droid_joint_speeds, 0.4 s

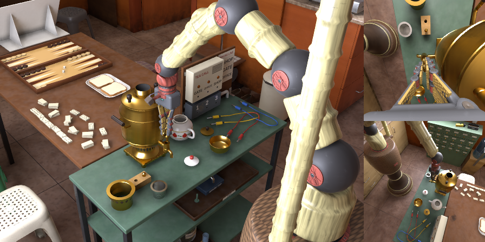R joints -5 38 20 79 0 42 84, 696 59 204, 0 0 -100, 98 20 0, 5. Torso joints 327. Camera -384 671 1125, 69 -43 -58, -52 -85 2

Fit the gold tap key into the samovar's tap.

[-0.01, 0.05, 0.02, -0.02, 0.00, -0.06, 0.01, 1.00, 0.000]
